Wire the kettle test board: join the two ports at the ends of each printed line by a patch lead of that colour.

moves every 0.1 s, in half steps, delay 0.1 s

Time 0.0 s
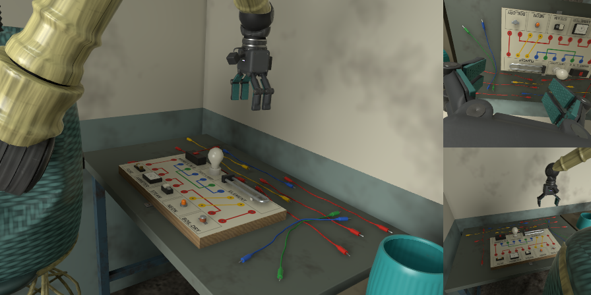C519 R523557507500600501459500591112e485444406

hold
B499500504
B496500513
B493500527
R497498503 B489500540
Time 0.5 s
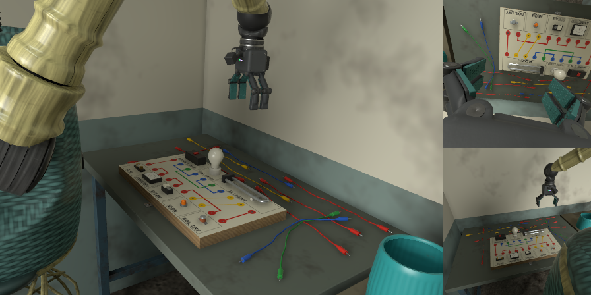C519 R520557510500600501457499590112e485444408

B485499552
R497500503 B483499561
B481499568
R499500501 B479499573
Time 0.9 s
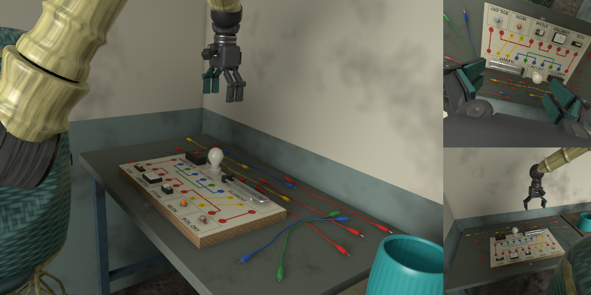C519 R501557529500600501443500582112e483444421

B479498576
R497498500 B479498577
B479498573
R500500500 B481499567
